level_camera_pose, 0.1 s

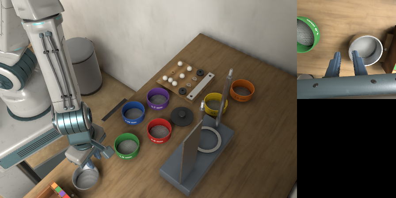R -201 751 358, 0 100 0, -49 0 -87, 24. Base. Camera 822, -4 79 61, 100 5 0
R450688339500600500451500413024 B500500500

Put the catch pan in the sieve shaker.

R449688339500600500441500419024
